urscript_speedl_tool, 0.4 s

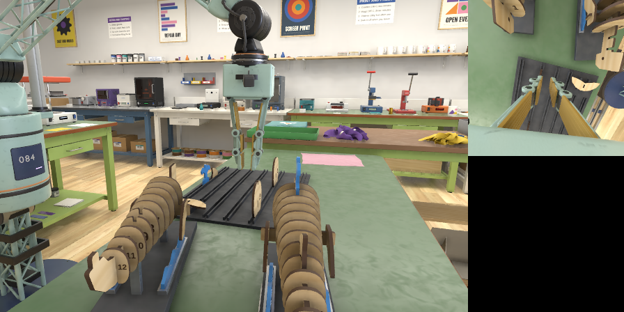R 35 190 802, -1 100 0, -98 -1 20, 22. Camera 363, 0 22 98, 100 0 0

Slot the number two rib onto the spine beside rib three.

speedl(in_tool([-0.053, -0.045, 0.056, 0.01, 0.00, 0.19]), a=5)
rq_move(223)
